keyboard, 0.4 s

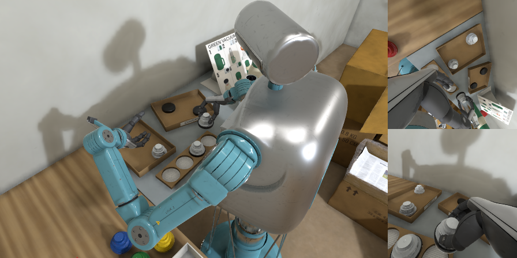R 45 822 914, -38 86 -34, -68 -1 73, 42, tips 18 18 124, 22 74 125, 3 76 125. L -187 660 699, 51 0 86, 1 -100 0, 86, tips 15 4 124, 21 -97 125, 4 -97 126. Base. Camera 1796, -1 70 72, 100 1 0

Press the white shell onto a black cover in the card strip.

R> d10 f31 s28 q7 x14 thumb -2 -8 5 index 0 5 3 middle 0 4 2
